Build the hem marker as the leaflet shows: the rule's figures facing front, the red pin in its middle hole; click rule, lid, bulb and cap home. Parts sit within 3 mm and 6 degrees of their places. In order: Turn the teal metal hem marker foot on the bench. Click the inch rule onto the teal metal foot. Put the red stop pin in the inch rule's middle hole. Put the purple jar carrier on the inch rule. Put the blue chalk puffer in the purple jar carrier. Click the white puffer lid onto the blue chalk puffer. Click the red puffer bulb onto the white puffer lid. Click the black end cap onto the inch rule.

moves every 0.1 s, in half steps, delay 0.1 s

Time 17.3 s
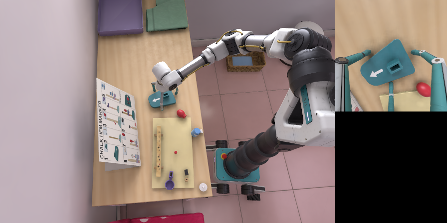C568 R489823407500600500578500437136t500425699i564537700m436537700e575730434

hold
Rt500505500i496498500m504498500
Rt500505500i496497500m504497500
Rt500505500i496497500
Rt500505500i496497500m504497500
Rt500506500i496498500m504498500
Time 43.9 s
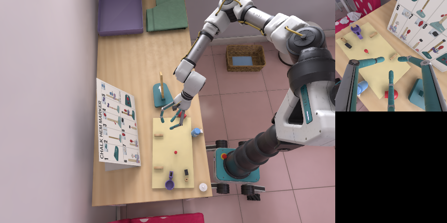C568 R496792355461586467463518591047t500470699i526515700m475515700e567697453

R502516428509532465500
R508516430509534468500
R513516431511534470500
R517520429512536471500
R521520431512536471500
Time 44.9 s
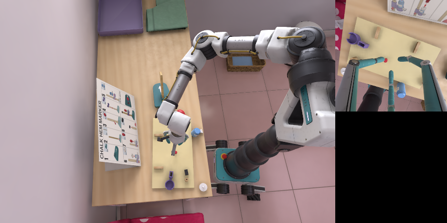C568 R503802328493600494519507598047t500470699i526515700m475515700e539712416

R513510464511520488500
R509504478
hold
hold
R502498501500500500500
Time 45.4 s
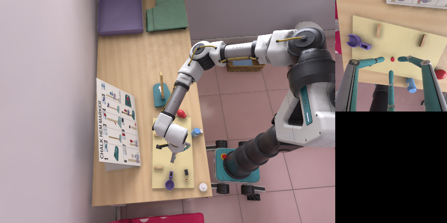C568 R505804322500600500530500595047t500470699i526515700m475515700e535715405

hold
R501502498
R500524503
R500546506
R499560507
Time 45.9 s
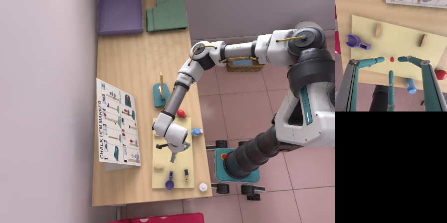C568 R505806323500600500530500595047t500470699i526515700m475515700e536716405

R500558503
R502540501
hold
hold
hold
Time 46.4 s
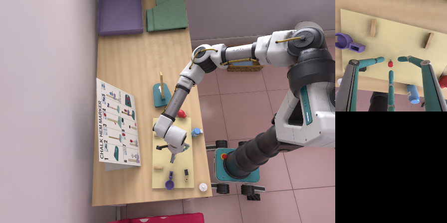C568 R505815324500600500530500595047t500470699i526515700m475515700e538719404

hold
Rt500505500i496497500m505497500
hold
Rt500504500i496497500
Rt500504500i495498500m505497500
Rt500504500i495498500
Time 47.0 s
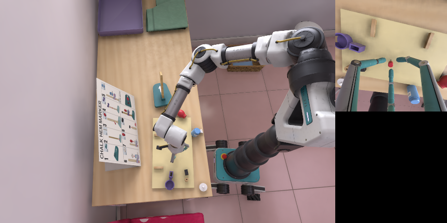C568 R505815324500600500530500595036t500475699i521512700m479512700e538719404

Rt500504500i495498500m505497500
Rt500504500i496497500m505497500
Rt500504500i496497500m504497500
Rt500504500i496497500m505497500
Rt500504500i496498500m505497500
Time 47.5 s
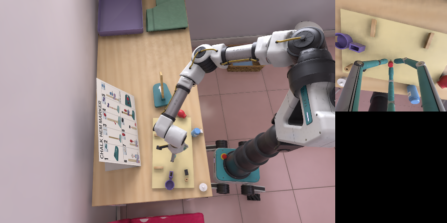C568 R505815324500600500530500595019t500483699i514508699m487507700e538719404

Rt500504500i496498500m505498500
Rt500504500i496498500m505497500
Rt500503499i495497498m505497498
Rt500511496i485491494m515491493
Rt500519492i476486488m524485487
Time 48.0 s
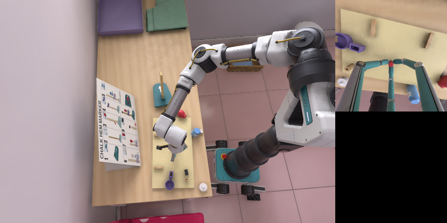C568 R505815324500600500530500595012t500486699i511506700m491505700e538719404

Rt500521491i473485486m527484485
Rm526484486
Ri474484487
hold
Ri475483487
hold
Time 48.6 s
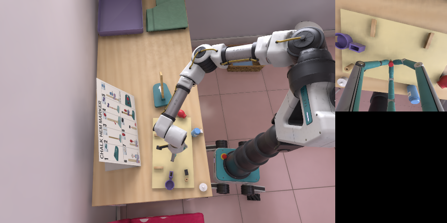C568 R505815324500600500530500595009t500487698i509506699m493505699e538719404

hold
R501472498
R500448503
R497436513496492507500
R494446524492484512500
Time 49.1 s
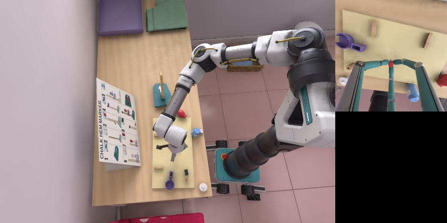C568 R505812324500600499530501595009t500487698i510506699m493505699e537718405

R491462537487474518500
R489470546484468521500
R488476550485464524500
R489478552485462526500
R489478552486462528500
